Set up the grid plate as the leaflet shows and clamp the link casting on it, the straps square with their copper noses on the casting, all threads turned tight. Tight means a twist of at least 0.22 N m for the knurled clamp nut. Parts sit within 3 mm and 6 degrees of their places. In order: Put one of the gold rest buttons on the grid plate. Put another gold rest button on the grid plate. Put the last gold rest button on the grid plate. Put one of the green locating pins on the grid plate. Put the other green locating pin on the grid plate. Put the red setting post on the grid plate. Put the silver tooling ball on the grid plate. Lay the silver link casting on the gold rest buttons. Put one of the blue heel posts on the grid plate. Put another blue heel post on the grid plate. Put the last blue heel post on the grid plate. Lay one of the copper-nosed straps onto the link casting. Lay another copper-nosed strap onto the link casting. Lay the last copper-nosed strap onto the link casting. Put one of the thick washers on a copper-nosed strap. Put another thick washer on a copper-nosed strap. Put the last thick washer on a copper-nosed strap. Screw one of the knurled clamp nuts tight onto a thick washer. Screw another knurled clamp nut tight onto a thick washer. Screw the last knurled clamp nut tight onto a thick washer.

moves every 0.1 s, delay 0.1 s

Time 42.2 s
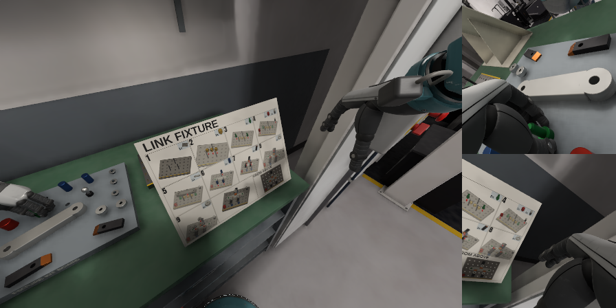C544 R555550308500600500504500600096t515488623i521606624m504606625e621526267 L358610302499600500400499490016t515469625i521438625m504438625e366545245

Li500499500
Li500499500m500505500
Lt500497500i500503500m500500499
Lt500493498i500505499m500500499
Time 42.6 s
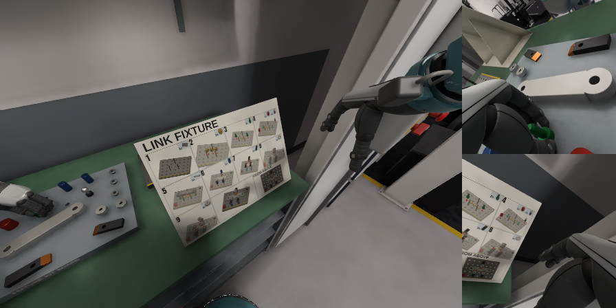C544 R555550308500600500504500600096t515488623i521606624m504606625e621526267 L358611302500600500400500491015t515470624i521438625m504442626e366545245

Lt501489497i500507498m500501499
L500498500
L500491500t500494498i499505498
L500480500t500494499
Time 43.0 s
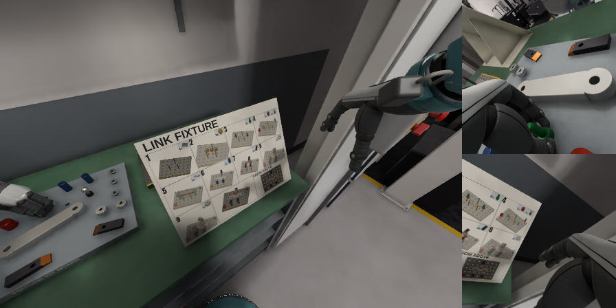C544 R555550308500600500504500600096t515488623i521606624m504606625e621526267 L358610302500600500400500491013t515468624i522439625m504441625e366545244

L500469500
L505468507500496499500i500505499
L513477519500489499500t501492498m500503499
L520487528500483500500t501491497i500506498
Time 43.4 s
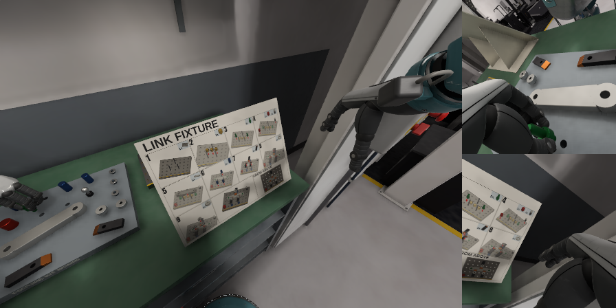C544 R555550308500600500504500600096t515488623i521606624m504606625e621526267 L359599303500600500401500488013t515468624i521439625m504441625e365543243

L522494531500481500500t501490497i499507498
L522498530500481500500i499508498m500504499
L522500530500481500500
L523501530501481500500
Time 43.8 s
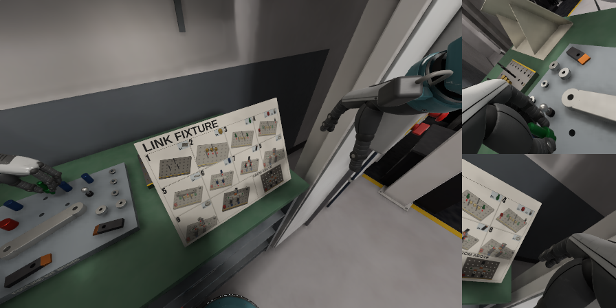C544 R555550308500600500504500600096t515488623i521606624m504606625e621526267 L368596317500600499408499460012t515468624i521439626m504442625e365543244

L523502530501481500500
L523502528501481500500
L524501527501481499500
L525501526501481499500
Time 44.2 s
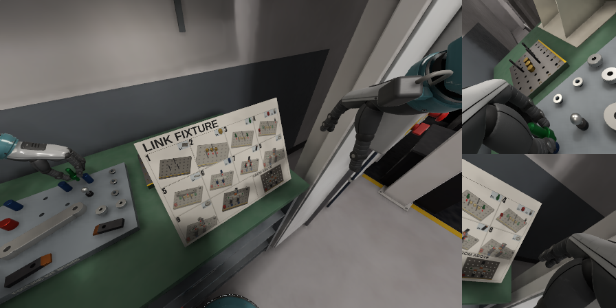C544 R555550308500600500504500600096t515488623i521606624m504606625e621526267 L378597329500600500423499436012t515468624i521439626m504442625e366543247

L525501524500481500500
L526501522500481500500
L527501520501481500500
L528501519501481500500e503498511
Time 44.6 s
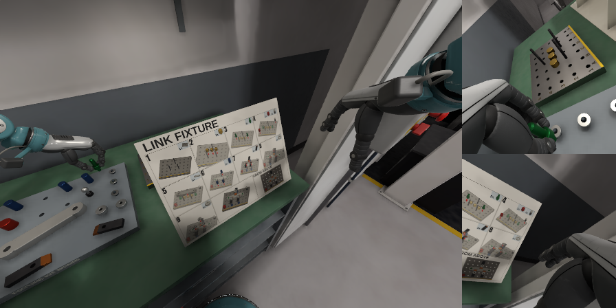C544 R555550308500600500504500600096t515488623i521606624m504606625e621526267 L389597339500600499443500418012t515468624i521439626m504442625e367544251

L529501518500481500500
L529500516500481500500
L530502514500481500500
L531501513501481499500
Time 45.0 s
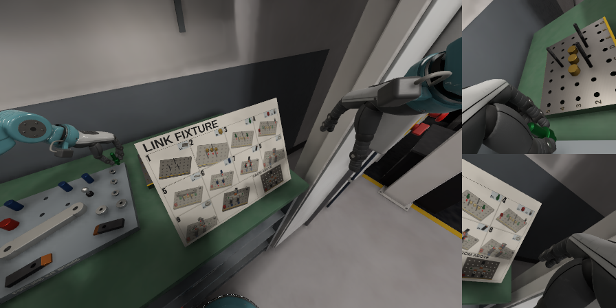C544 R555550308500600500504500600096t515488623i521606624m504606625e621526267 L400598345500600499465499406012t515468624i521439626m504442625e369544255

L531501512501481499500
L531502511500481500500
L531502512500481500500
L531503512500481500500e517502529
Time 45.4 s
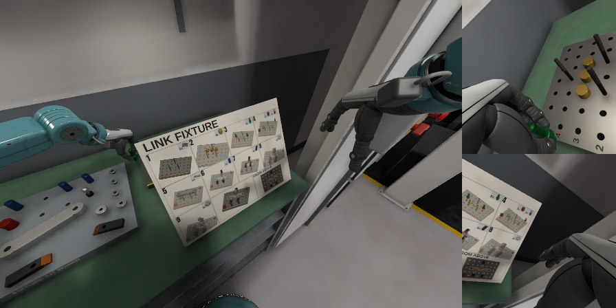C544 R555550308500600500504500600096t515488623i521606624m504606625e621526267 L413599351500600500492500400012t515468624i521439626m504442625e373545264

L531504511500481500500e520501531
L525509509500485500500
L513517505500492500500
L503518501
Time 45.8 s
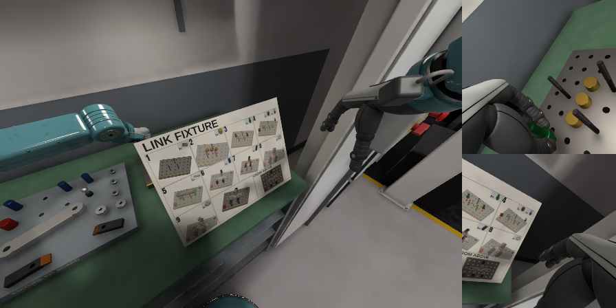C544 R555550308500600500504500600096t515488623i521606624m504606625e621526267 L425601355500600500517500401012t515468624i521439626m504442625e380546276

L500511499
Lt500490497m501503498
hold
L500500500
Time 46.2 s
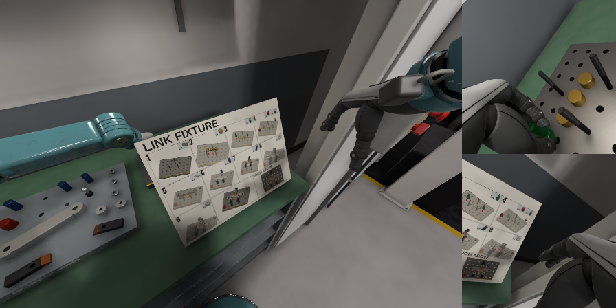C544 R555550308500600500504500600096t515488623i521606624m504606625e621526267 L426606355500600500519500402012t515468624i521439626m504442625e382548277

hold
hold
L500502500502499500500
L500504500503499499500
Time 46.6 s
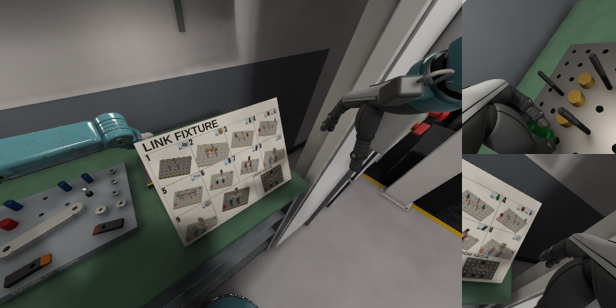C544 R555550308500600500504500600096t515488623i521606624m504606625e621526267 L426606355500600500519500402012t515468624i521439626m504442625e381548277

L500506499503500499500
L499508499
L499510500
L500511500
